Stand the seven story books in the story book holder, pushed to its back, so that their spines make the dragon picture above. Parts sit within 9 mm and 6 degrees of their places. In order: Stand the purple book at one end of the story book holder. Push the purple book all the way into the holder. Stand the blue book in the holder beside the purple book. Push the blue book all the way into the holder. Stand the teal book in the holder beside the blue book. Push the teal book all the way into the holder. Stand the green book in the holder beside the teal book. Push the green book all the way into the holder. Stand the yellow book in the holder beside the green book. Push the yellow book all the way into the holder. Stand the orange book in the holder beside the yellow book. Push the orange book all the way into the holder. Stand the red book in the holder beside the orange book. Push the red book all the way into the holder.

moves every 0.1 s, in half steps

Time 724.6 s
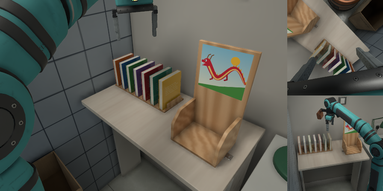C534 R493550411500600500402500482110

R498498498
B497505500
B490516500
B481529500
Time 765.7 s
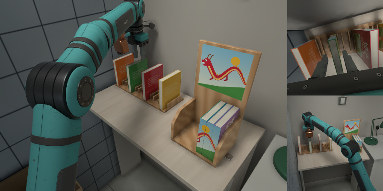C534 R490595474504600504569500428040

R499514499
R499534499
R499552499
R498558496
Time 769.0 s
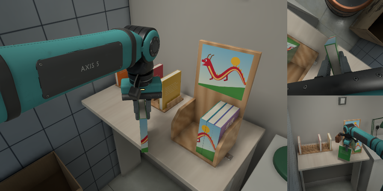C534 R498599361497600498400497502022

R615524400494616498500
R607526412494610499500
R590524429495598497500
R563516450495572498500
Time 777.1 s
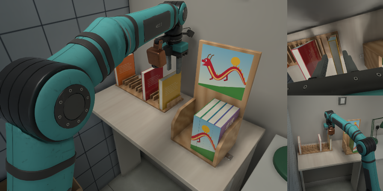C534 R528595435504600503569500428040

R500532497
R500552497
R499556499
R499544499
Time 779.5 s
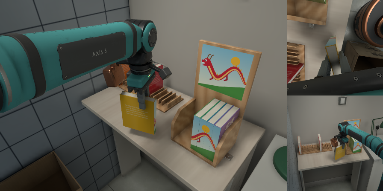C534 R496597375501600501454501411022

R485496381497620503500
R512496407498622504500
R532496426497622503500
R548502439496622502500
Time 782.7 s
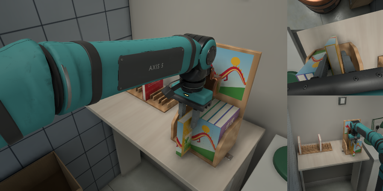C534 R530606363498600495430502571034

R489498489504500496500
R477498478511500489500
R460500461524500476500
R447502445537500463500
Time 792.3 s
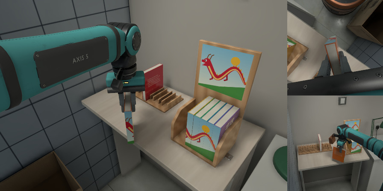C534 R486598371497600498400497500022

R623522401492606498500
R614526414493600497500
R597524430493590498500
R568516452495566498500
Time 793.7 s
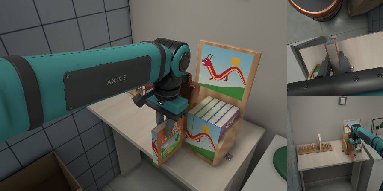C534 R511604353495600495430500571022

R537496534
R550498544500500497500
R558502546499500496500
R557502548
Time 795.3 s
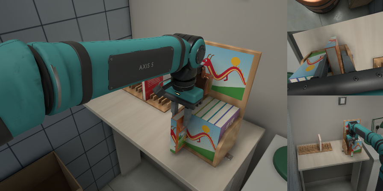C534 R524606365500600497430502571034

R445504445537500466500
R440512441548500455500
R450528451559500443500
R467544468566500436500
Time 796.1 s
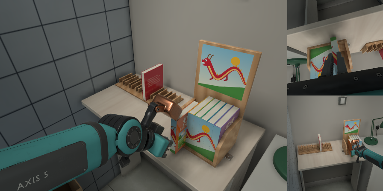C534 R515617355554566552430500572000

R504512507
R516504515
R533500532
R550500546
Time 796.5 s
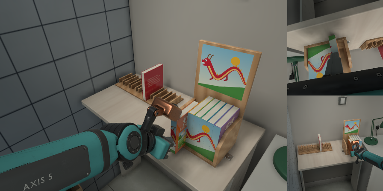C534 R516618357556561555430500571000

R560500556
R560498556
R549498545
R533498529
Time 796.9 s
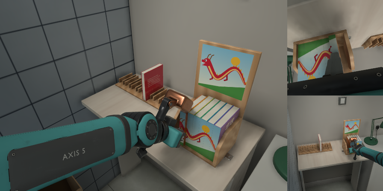C534 R526618367556562555430500571000

hold
R506496503
hold
hold
hold
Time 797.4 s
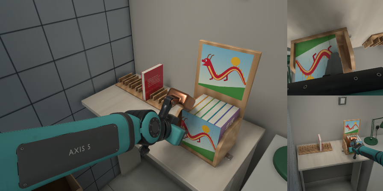C534 R528618368556562555430500571000

R496494493500498500500
R487486485497496497500
R467464471487486487500
R448444462473472476500
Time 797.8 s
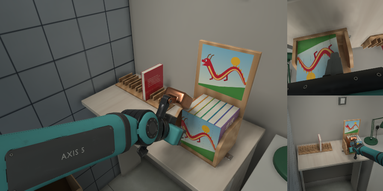C534 R525615366556562555427505568000

R432424476454452464500
R426418501436436458540
R424416536423422458500
R422416557415414461500
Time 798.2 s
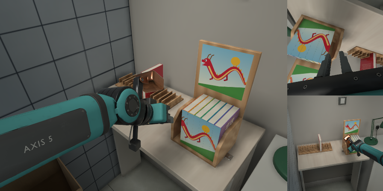C534 R513602367552569551414543529034

R419422570414408467500
R417430575415402473500
R420448580419398478500
R428468588422394483500
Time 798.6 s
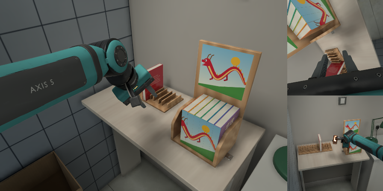C534 R499591379539584539428554457040

R447486606427390487500
R470496628432388491500
R497502647439388496500
R515504659445392501500
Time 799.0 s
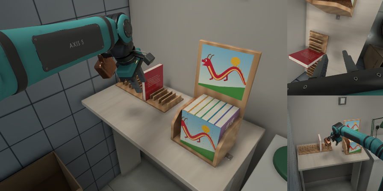C534 R495590401524594523477529407040

R526504660453394505500
R530504659459396507500
R531506658466398508500
R533510658473402508500
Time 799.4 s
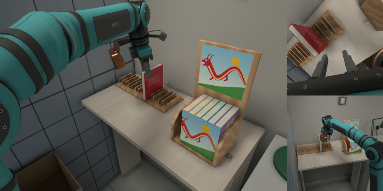C534 R499591425511599511529507405040

R539516656479410508500
R543520639485432504500
R543520615492456502500
R534514576
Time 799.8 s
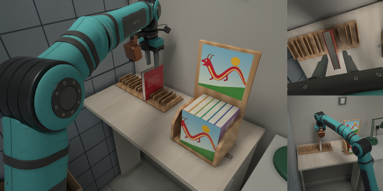C534 R507594451504600503568500427040

R522506541500492500500
R512502514
R504498504
hold
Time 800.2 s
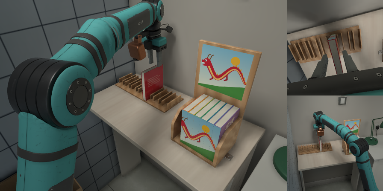C534 R509595454504600503570500428040

hold
hold
R500500497
R500516497
R499534499
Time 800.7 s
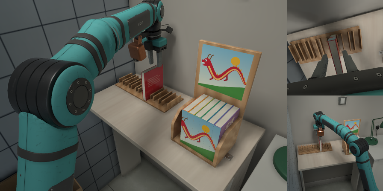C534 R509596455504600504569500428040

R497550497
R497554497
R497542497
R499526499500500500460
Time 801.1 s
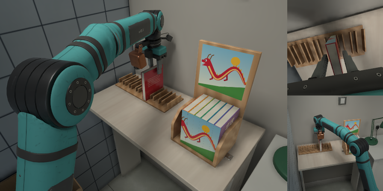C534 R509605455504600503569500428040

hold
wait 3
R499492496
R496482493
R480462478
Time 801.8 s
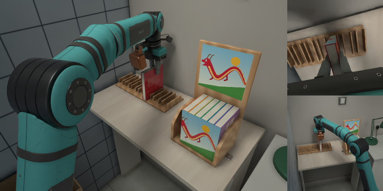C534 R509606455504600503569500428022

R460444461
R434444433501504501500
R416456411501510501500
R411474387501532501500
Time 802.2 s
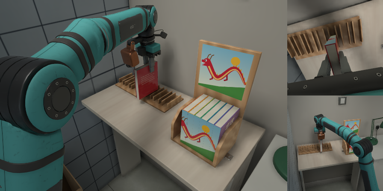C534 R500599446504600504568500426022

R417484369500558503500
R433492351500586506500
R444496339500606507500
R453496329501616507500
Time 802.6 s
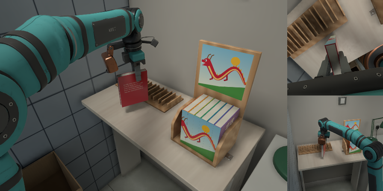C534 R489597426504600503539502408022

R460496327500620506500
R465496330499620506500
R476496339498620506500
R498496361497620505500
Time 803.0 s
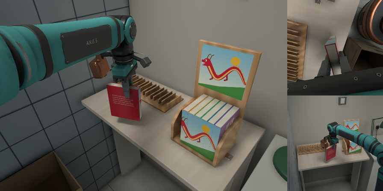C534 R482597394501600501462502408022

R524496384497622503500
R547496406498622504500
R558496419497622503500
R565500423496620502500
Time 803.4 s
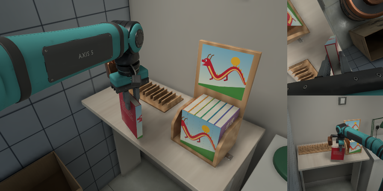C534 R488597376499600499410499456022

R568506426496620500500
R567516426496620501500
R566524429494620499500
R559526435494614498500
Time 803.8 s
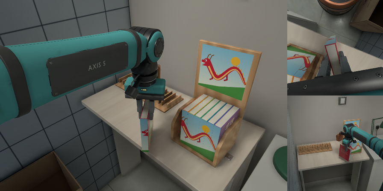C534 R498599365497600498401498516022

R551526448493602498500
R536518462497576497500
R521508477499548498500
R510500490499522498500
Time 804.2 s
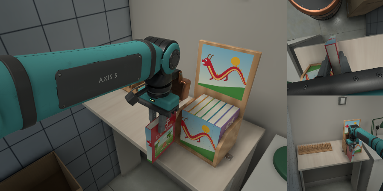C534 R506604356496600497427499568022

hold
hold
hold
hold
R503496500501500499500
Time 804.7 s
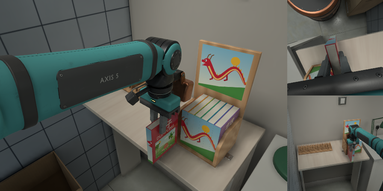C534 R507604356496600496430500571022

R507496504
R516498516
R523498528
R533496538
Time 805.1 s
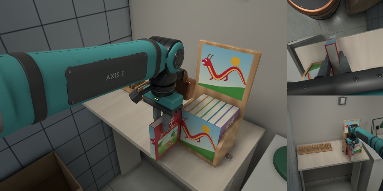C534 R510605359497600496430500571022

R538496541
R541498541
R544502541
R541504538
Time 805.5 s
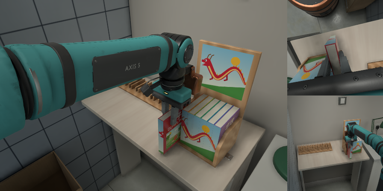C534 R517605367497600496430500571022

R538502535
R527500524
R516496515
R506496506
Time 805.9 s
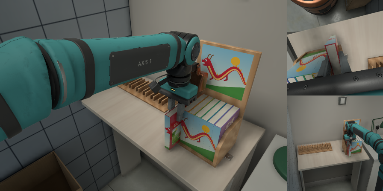C534 R522606371497600496430500571022

R501498501500500500512
hold
hold
hold
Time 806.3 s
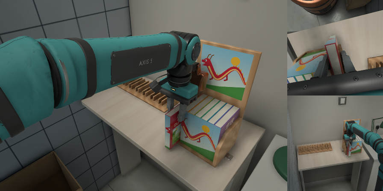C534 R522606371496600496430500571034

R496498496501500499500
R489498489506500494500
R477498477511500489500
R462500459524500476500
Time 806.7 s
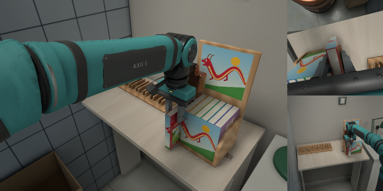C534 R520606370500600500430500571034

R446502444535500464500
R440512441548500452500
R452528452558500442500
R470544468563500436500
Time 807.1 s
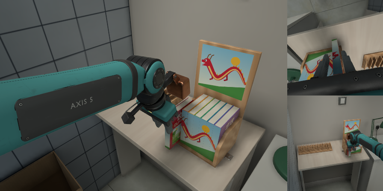C534 R512609361528592526430501571034

R486550483562500437500
R494548492556500443466
R497538497546500456500
R497526500532498470500
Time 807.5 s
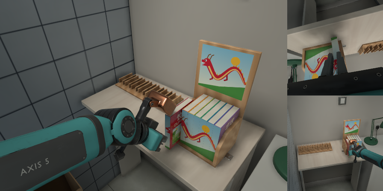C534 R511617359554567551430501572000

R500512506518498484500
R509506511
R526500525
R543500539501500499500
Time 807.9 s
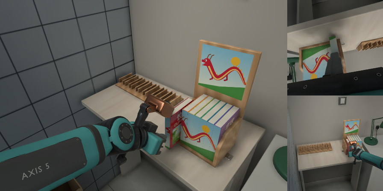C534 R512618361556562555430500571000

R557498550
R563498556
R553498549
R539498535
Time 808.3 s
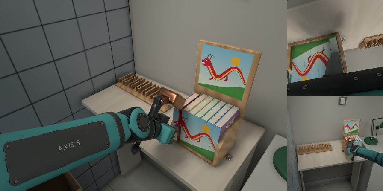C534 R521618370556561555430500571000

R521496518
hold
hold
R499498496
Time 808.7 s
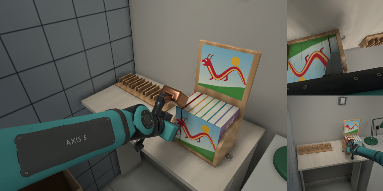C534 R524618373556561555430500571000

R494496492
R483486480
R470472468500500500540
R464454451500500500540
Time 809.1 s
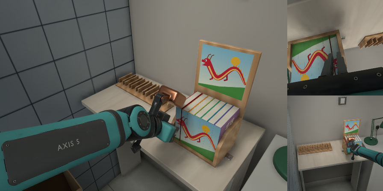C534 R521616370556561555430500571021

R466440441500500500540
R474430432500500500540
R482428432500500500540
R497430441500500500539
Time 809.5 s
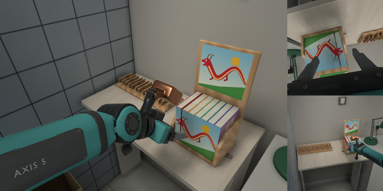C534 R517605359557561555430500571101

R507438453
R511454469
R510470482
R507484490
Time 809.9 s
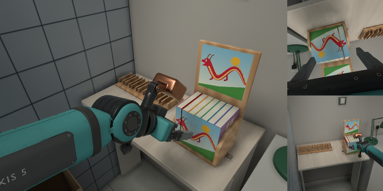C534 R518597354556561555430500571110

hold
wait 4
R501500499
hold
hold
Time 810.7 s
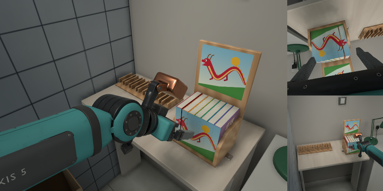C534 R518597354557561555430500571110

hold
hold
hold
R501498499
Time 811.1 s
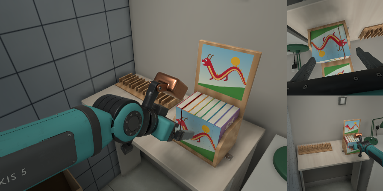C534 R519597354557561555430500571110

hold
hold
hold
hold
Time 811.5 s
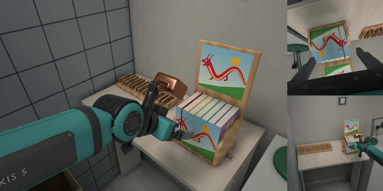C534 R519597354557561555430500571110

done
